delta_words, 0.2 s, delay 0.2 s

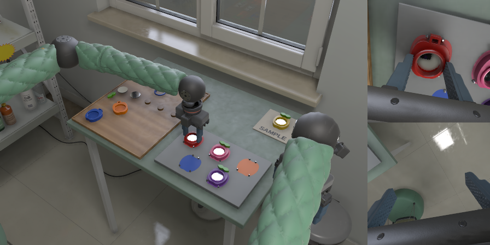R 241 726 528, 0 100 0, 57 0 -82, 110. L 8 952 979, 0 100 0, 79 0 -61, 49. Camera 995, -2 67 74, 100 2 0

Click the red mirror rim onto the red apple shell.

R right 0 tipaway 0 L down 1 tipaway 0 open 15
